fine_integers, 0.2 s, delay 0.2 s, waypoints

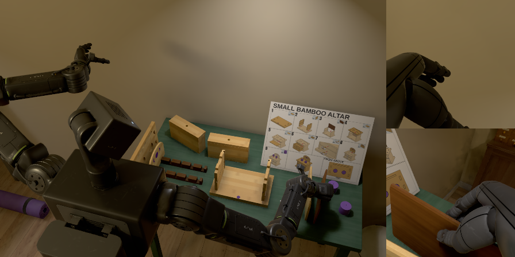R 538 -586 114, 50 -2 -87, 13 -99 10, 2, tips 13 32 104, 18 47 105, 3 45 105, -10 41 103, -23 42 91. L 539 271 620, 86 -27 -43, -41 -87 -28, 81, tips 13 10 103, 18 -89 104, 3 -89 105, -11 -90 102, -24 -88 86. Base. Camera -416 -428 1342, 66 25 -70, 30 -95 -6
53804,-58588,11366,29661,2308,7833,150,1340,3183,10408,1774,4719,10538,302,4467,10468,-1035,4130,10260,-2315,4243,9149,53913,27126,62043,-25260,7993,-16734,8060,1266,1029,10332,1773,-8899,10427,333,-8948,10526,-1055,-9013,10209,-2364,-8787,8574,0,0,0

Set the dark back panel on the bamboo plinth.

53770,-58656,15964,29701,2304,7945,0,1414,4236,10044,1680,4017,10284,322,4235,10369,-992,3910,10164,-2308,4298,9143,53884,27203,62039,-25251,7994,-16754,8060,1266,1029,10332,1773,-8899,10427,333,-8948,10526,-1055,-9013,10209,-2364,-8787,8574,6,63,-4
